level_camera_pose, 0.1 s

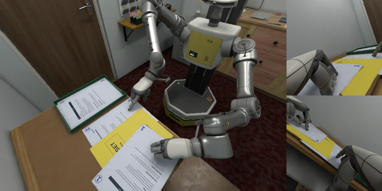R -47 559 417, -25 94 -25, -66 -35 -67, 70, tips 9 -5 134, 16 115 133, 7 47 81, -11 43 71. L 25 537 184, -64 74 22, 77 58 28, 0, tips 23 -48 87, 18 -53 135, 6 -47 80, -11 -43 72. Base. Camera 556, -3 76 65, 100 4 0
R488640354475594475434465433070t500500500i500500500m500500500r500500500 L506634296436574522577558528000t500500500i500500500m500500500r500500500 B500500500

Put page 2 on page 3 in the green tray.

R489641358476594476433466433055t500501500i499482504 Lt500500501i500499500
